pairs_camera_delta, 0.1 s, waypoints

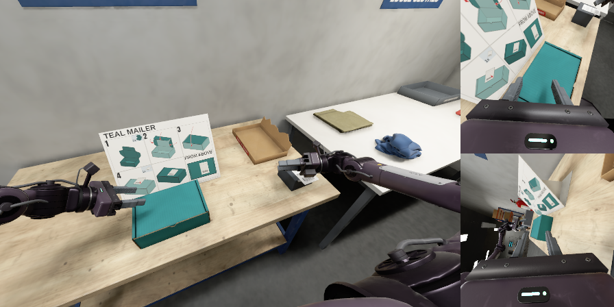R 194 47 655, -99 6 15, 16 45 88, 34. L -309 140 568, 55 15 82, 71 42 -56, 60. Base. Head -21 41. Camera 633, 0 -75 -66

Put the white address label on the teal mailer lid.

R: position x=+38 y=+11 z=+3 rotation rx=-4.1 ry=+2.5 rz=+5.5 grip=-3 | L: position x=+0 y=+0 z=+0 rotation rx=+0.0 ry=+0.1 rz=+0.0 | base forward=+0 left=+0 turn_left=+0.0 | head pan=+0.1 tilt=+0.1
